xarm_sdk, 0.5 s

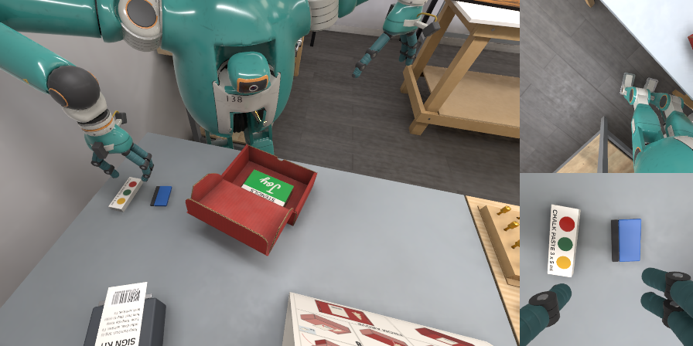R 287 -350 137, 1 1 -100, 28 96 1, 60, tips 0 -39 146, 12 38 147, -12 38 146. L 249 335 304, -1 0 -100, 18 -98 0, 126, tips 0 88 137, 12 -88 138, -12 -87 138. Base. Camera 739 -158 607, -60 20 -78, 29 96 2
right.set_servo_cartesian([287.3, -350.1, 137.3, 179.6, 0.3, 163.9])
right.set_gripper_position(402)
right.move_thumb(0.0, -38.9, 145.7)
right.move_index(11.5, 38.0, 146.7)
right.move_middle(-11.5, 37.5, 146.5)
left.set_servo_cartesian([249.0, 335.4, 304.2, -179.8, 0.5, 10.1])
left.set_gripper_position(850)
left.move_thumb(0.0, 88.5, 137.2)
left.move_index(11.5, -87.6, 138.2)
left.move_middle(-11.5, -87.1, 138.2)
base.move(0.0, 0.0, 0.0)

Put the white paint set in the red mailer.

right.set_servo_cartesian([253.0, -411.6, 59.4, 179.5, 0.4, 151.4])
right.set_gripper_position(404)
right.move_thumb(0.0, -38.7, 145.5)
right.move_index(11.5, 37.7, 146.8)
right.move_middle(-11.5, 37.2, 146.6)
left.set_servo_cartesian([249.1, 335.5, 304.2, -179.8, 0.5, 10.1])
left.move_thumb(0.0, 88.4, 137.2)
left.move_index(11.5, -88.3, 137.8)
left.move_middle(-11.5, -87.1, 138.7)
base.move(0.0, 0.2, 0.0)
